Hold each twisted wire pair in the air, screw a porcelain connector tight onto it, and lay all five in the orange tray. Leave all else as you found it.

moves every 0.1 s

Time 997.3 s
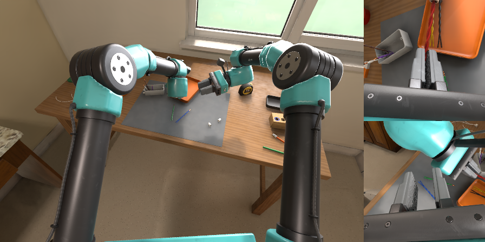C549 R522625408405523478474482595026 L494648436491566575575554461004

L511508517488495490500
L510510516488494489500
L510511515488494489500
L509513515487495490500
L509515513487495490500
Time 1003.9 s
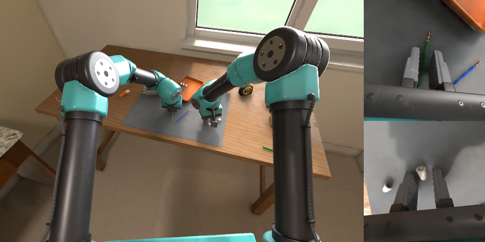C549 R536670398500600500402500479026 L491668420504592538599500490018

hold
R500502500500500500474 L500502500500500500482
hold
hold
hold
hold
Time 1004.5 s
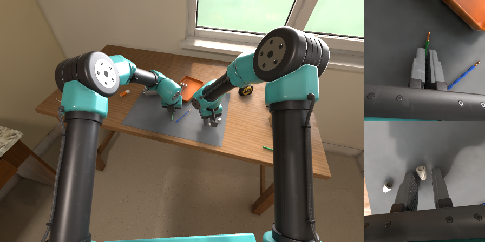C549 R536670398500600500402500479019 L491668420504592538599500490004

hold
hold
hold
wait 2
R500487500 L500495500
R500473501500501500500 L499488500501501501500
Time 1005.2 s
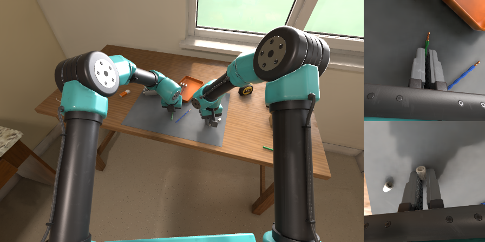C549 R536668397500600500402500479010 L491667420504592538599500490004

R503471501500507498500 L497484498505505504500
R506479502500514496500 L493485496509509508500
R506480504501516495500 L489482493511510511500
R504477506502517495500 L487481491511510511500
R502474508502517495500 L486481490511510511500
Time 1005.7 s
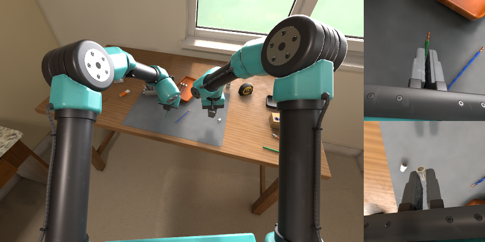C549 R539654399507600501400507503010 L487658417498585552596517476004

R499475509502517494500 L484483489511511511500
R497477509502516494500 L484484489510511511500
R494476510502516495500 L483484489510511511500
R492477510502517495500 L483485488511511511500
R490478510502517495500 L483485487511510511500
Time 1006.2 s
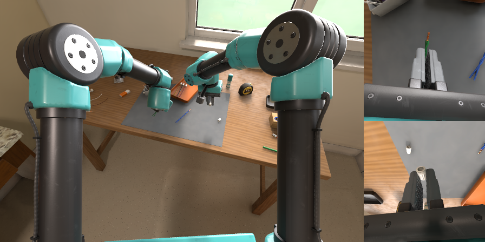C549 R536640405517599501408516535010 L478649411495572570583542462004

R488480509502516495500 L484486488510510510500
R486480508502516495500 L484485487511511510500
R484482508502516495500 L485485486511511510500
R482483507502517495500 L489484485512511510500
R479486506502517495500 L498483487512511510500
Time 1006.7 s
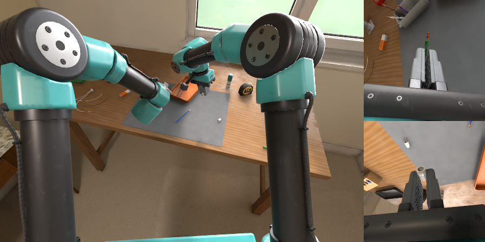C549 R528630409526597498425522562010 L469641403500555583564564458004

R477489505502516495500 L508483489512512509500
R477492503502516495500 L517487494512511508500
R476494501502517495500 L524491499513512508500
R475497500502517495500 L527494503513512509500
R474501498501516495500 L526495504513512508500
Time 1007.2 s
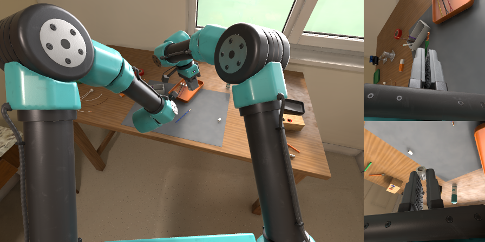C549 R515625410534594492451525584010 L479634401512535593542583463004

R474503496501516495500 L523496504512512508500
R476505496502516495500 L518497504511511507500
R480505495502516495500 L510499502507507504500
R484505495502515495500
R491503497501510497500
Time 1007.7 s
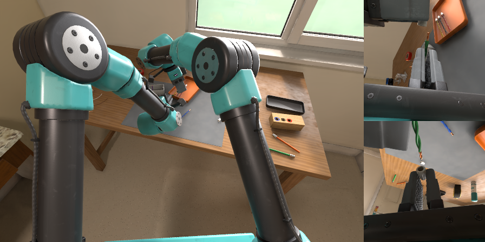C549 R503628408539591483481525595010 L487633402524522594528591471004

hold
R500500500
hold
L500500500
R502502500501501497500
R504504500502501494500
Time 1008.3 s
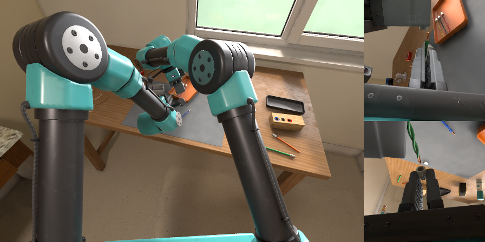C549 R503629408541589483486525596010 L487633402524522594528591471004

R503505499
R500504499
R497502499500501500500
R495502499
R494502499
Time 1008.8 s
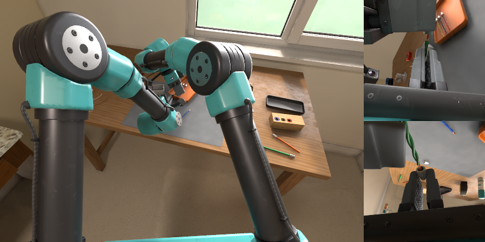C549 R502630407543589483488525596010 L487633402524522594528591471004

R494501499
R495501499
R496501499
hold
hold
hold
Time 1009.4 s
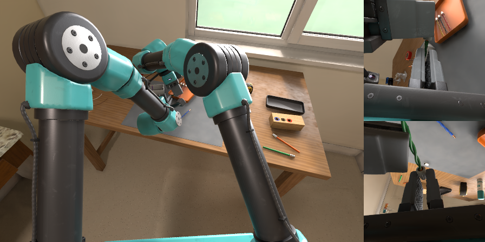C549 R500631407544588483487525596010 L487633402524522595529591471004

R499500500500500500518
hold
hold
hold
hold
hold
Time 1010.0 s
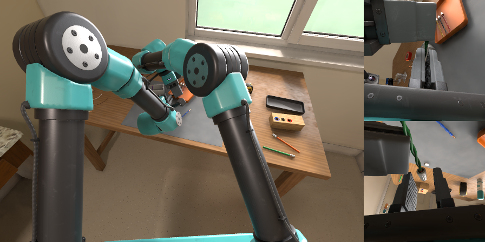C549 R499631407544588483487525596028 L487633402524522594528591471004

R500501499500501504500
R500503499498503512500
R501503500497504517500
R500503500497505518500
R499502499497505518500
